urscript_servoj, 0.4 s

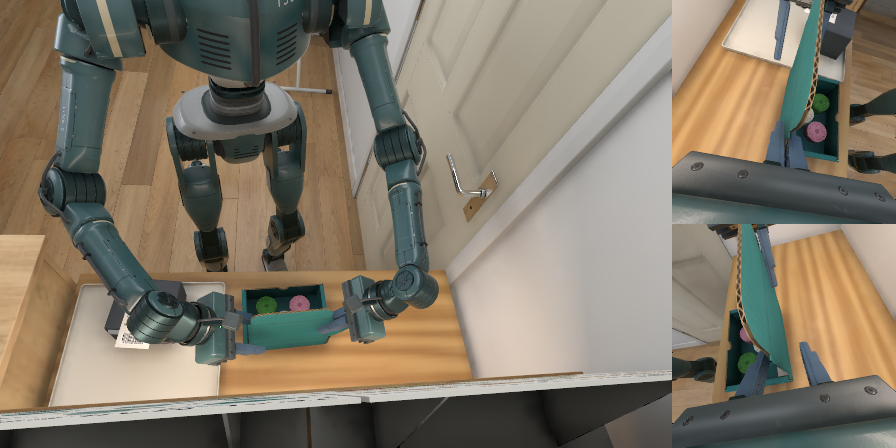R joints 35 25 -32 77 75 -73 -59, 542 -104 122, 14 69 -71, 98 -21 0, 43. L joints 55 7 -41 46 75 -84 -83, 566 25 129, -14 -62 -77, -98 22 -1, 2. Torso joints 494. Base. Camera 763 -159 875, -46 32 -83, 36 92 16
servoj([0.6191, 0.4328, -0.5631, 1.3386, 1.3074, -1.2667, -1.0328]) # right
rq_move(155) # right
servoj([0.9543, 0.1282, -0.7089, 0.7965, 1.3116, -1.4702, -1.4465]) # left
rq_move(249) # left
set_torso([0.494])
set_base([0.000, 0.000, 0.0000])

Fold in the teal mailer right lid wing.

servoj([0.6266, 0.4292, -0.5693, 1.3292, 1.3249, -1.2895, -1.0700]) # right
rq_move(255) # right
servoj([0.9538, 0.1274, -0.7096, 0.7972, 1.3116, -1.4711, -1.4470]) # left
rq_move(255) # left
set_base([0.000, 0.000, -0.0004])
